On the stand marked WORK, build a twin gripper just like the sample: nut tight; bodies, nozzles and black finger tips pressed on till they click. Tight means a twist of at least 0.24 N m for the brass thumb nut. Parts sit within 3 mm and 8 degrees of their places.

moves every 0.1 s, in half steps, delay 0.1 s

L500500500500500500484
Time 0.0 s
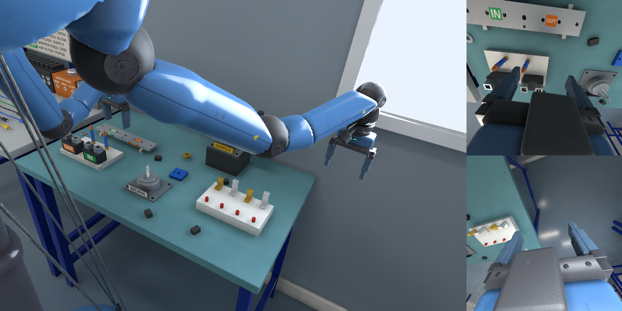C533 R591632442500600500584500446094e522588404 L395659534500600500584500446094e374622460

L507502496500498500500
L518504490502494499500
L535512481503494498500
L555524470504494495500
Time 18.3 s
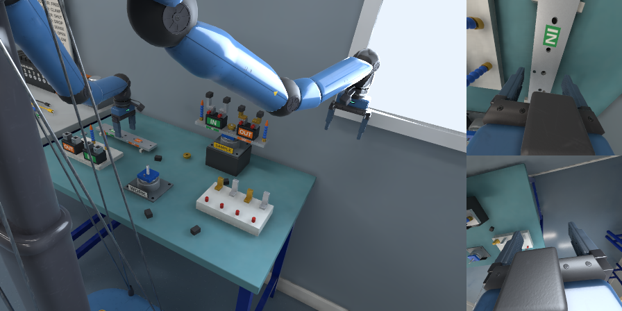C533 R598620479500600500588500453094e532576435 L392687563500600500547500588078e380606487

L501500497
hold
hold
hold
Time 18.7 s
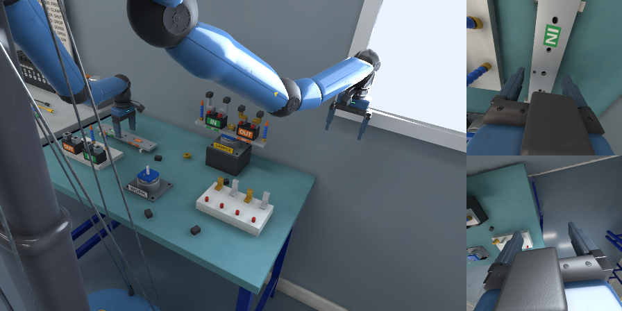C533 R598620478500600500588500453094e532576435 L393687563500600500547500588078e380606487

L499510498
L498520497498500501500
L498524497
L499522498
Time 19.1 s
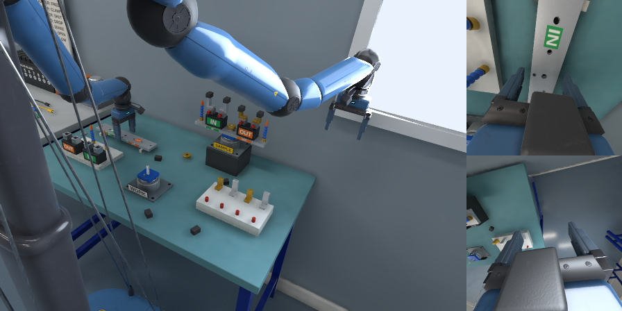C533 R598620478500600500588500453094e532576435 L392691563500600499547501588078e380605488

L500514500
hold
hold
L500498500500500500460
L499498498500500500460
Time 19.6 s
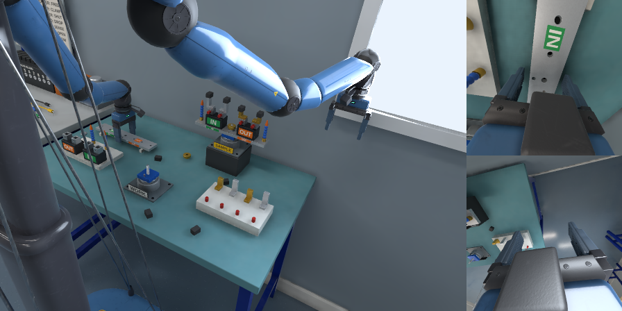C533 R598620478500600500588500453094e532576435 L392693563499600500547501588078e381604490

L499498498500500500460
L500500500
L500500500500500500460
L500500500500500500460
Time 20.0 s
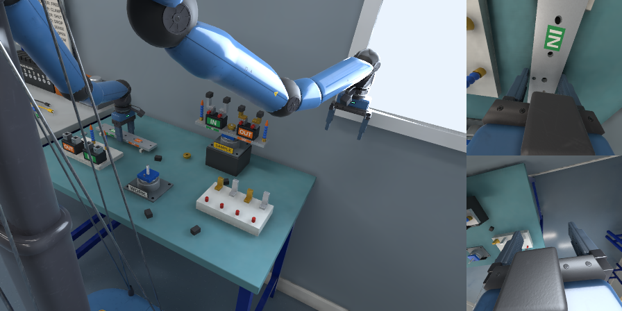C533 R598620478500600500588500453094e532576435 L392693563499600500547501588056e381604490

L499500498500500500490
L499500498500500500490
L500500500500500500490
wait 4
L500486500
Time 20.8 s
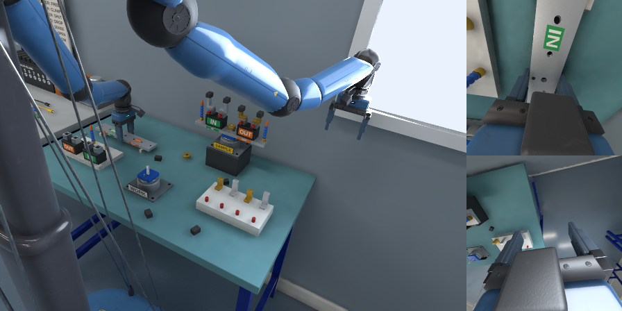C533 R598620478500600500588500453094e532576435 L392693563499600500547501588056e381604490

L502472499
L506460494
L512452482
L525446459
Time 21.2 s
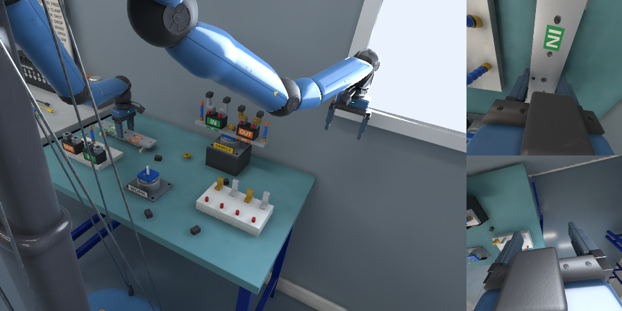C533 R598620479500600500588500453094e532576435 L393687562500600500547501588056e380606487

L537444441
L542448433
L539456440
L530468455498502501500
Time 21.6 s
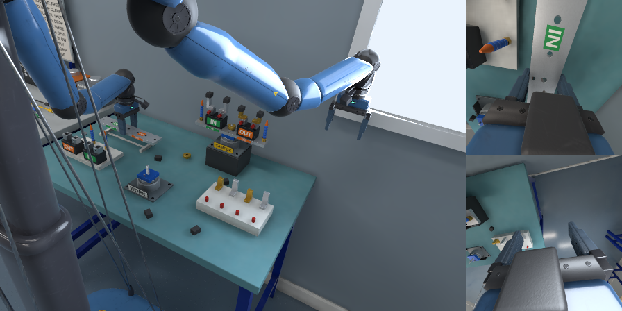C533 R598620478500600500588500453094e532576435 L401676549499600500547500588056e381612474

L521476467
L525474462
L534468443
L547464423
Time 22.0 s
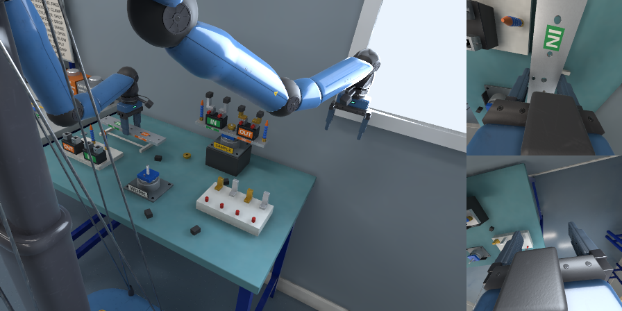C533 R598620479500600500588500453094e532576435 L407671540499600499547501588056e381614466

L553464407
L553468397
L550476399
L542488412
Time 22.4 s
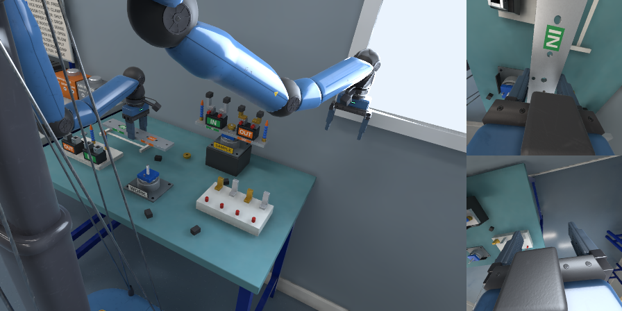C533 R598620478500600500588500453094e532576435 L419664519499600500547501588056e379617453

L533496427
L525498447
L518498459
L523500448
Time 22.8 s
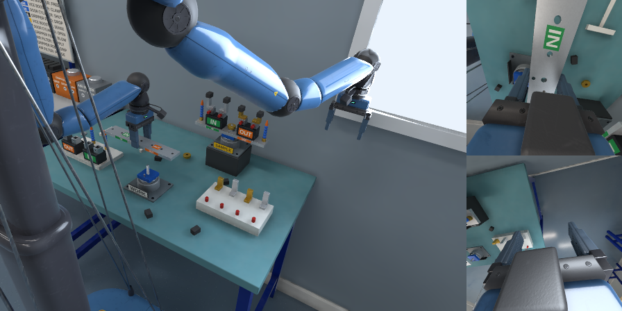C533 R598620478500600500588500453094e532576435 L425663505499600500547501588056e375618446

L531504431
L535510419
L534516422
L522520444
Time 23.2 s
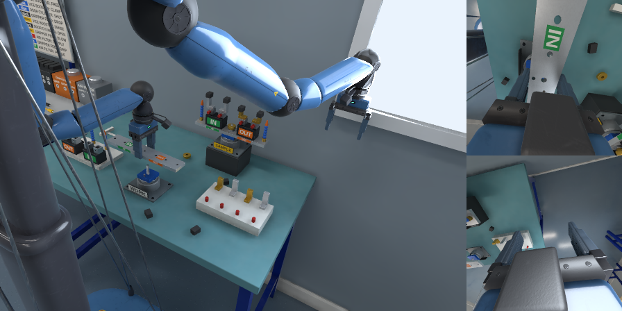C533 R598620478500600500588500453094e532576435 L432665490499600500547501588056e371618442

L512518471
L505512489
hold
L500500500
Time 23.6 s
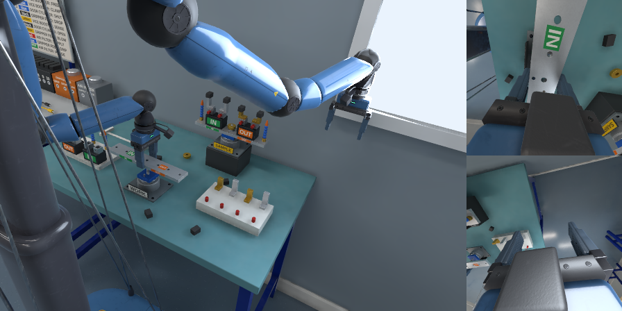C533 R598620478500600500588500453094e532576435 L435669484499600499547501588056e369617440

L500498500502500499500
hold
hold
hold
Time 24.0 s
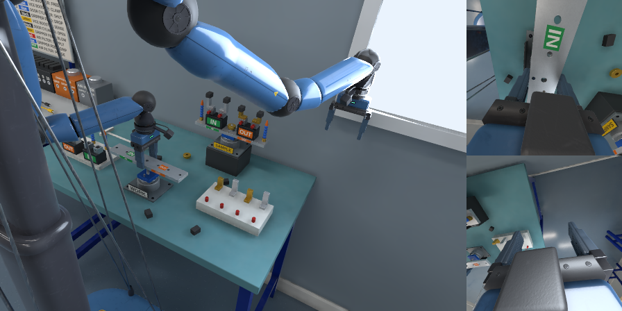C533 R598620478500600500588500453094e532576435 L435669484499600500547500588056e368617440

hold
L502498499
L503502498500498500500
L502508499
L500514500
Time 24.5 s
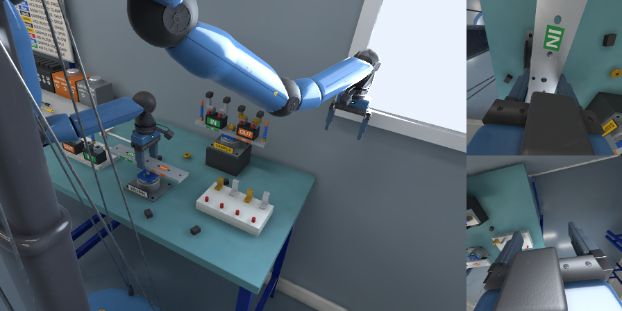C533 R598620478500600500588500453094e532576435 L435670484499600500547500588056e369617440

L500526500
L499536498
L499536498
L500528500
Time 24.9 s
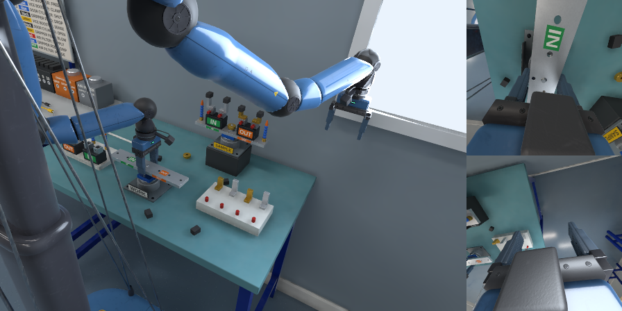C533 R598620478500600500588500453094e532576435 L435677484499600500547501588056e368617440

L500514500
hold
hold
L499502498500500500511
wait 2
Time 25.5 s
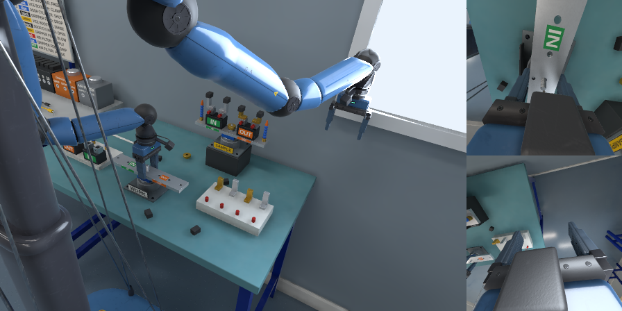C533 R598620478500600500588500453094e532576435 L435681484499600500547501588056e369617440

hold
hold
hold
L500492500
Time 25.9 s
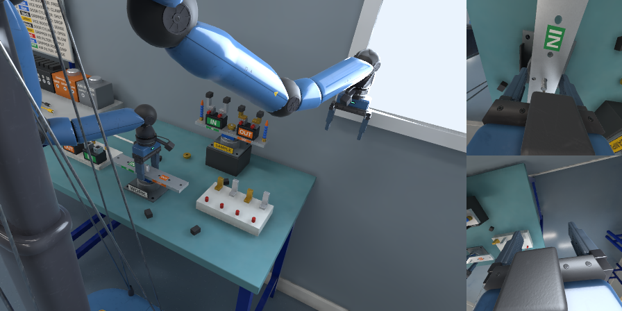C533 R598620478500600500588500453094e532576435 L435681484499600500547501588067e369617440

L500478500
L498470501500500500483
L497466502
L490468509500504500500
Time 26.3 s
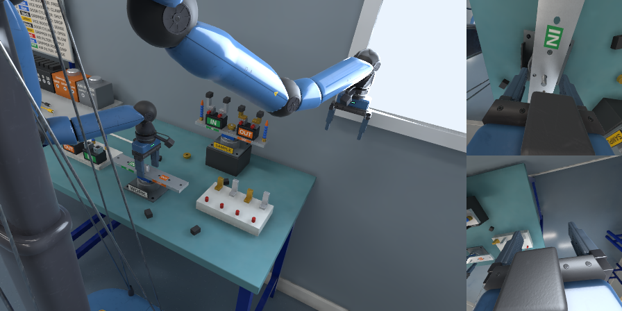C533 R598620478500600500588500453094e532576435 L435677484499600500547500588067e368617440

L475476524498510501500
L455478545499516503500
L437476564501524504500
L425476575501528504500
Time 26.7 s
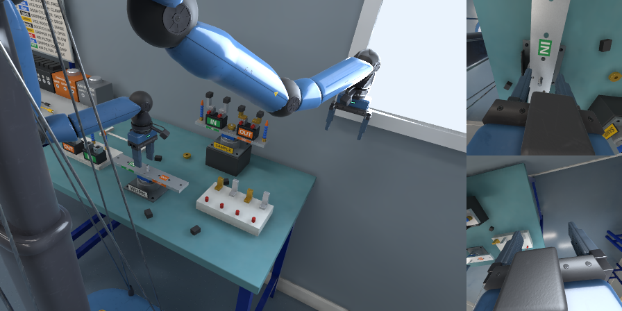C533 R598620478500600500588500453094e532576435 L429671489499600499553501585050e368617439

L422476577502528506500
L429480570502526506500
L443484558502522506500
L457488543501516504500
